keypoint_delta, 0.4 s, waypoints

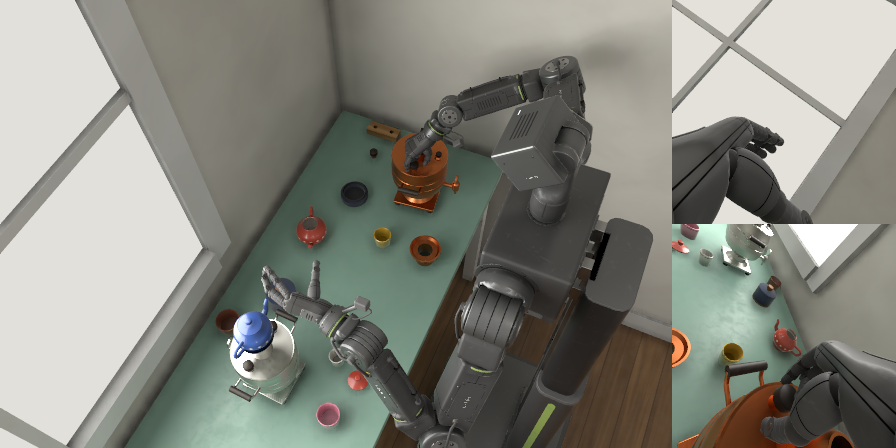R 98 1521 1156, 0 100 0, -95 0 -30, 24, tips 12 17 105, 12 69 106, 5 36 61, -9 35 53, -19 34 47. L -186 1110 610, -28 -1 96, 92 30 27, 81, tips 13 10 103, 18 -89 104, 3 -90 105, -11 -90 102, -24 -88 86. Base. Camera 1748, -8 84 54, 100 9 0

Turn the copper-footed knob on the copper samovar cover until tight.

R501500499495500500504500502t500500500i500492500m500500501r500500502l501500502 L501500499499500501499500501 B500500500
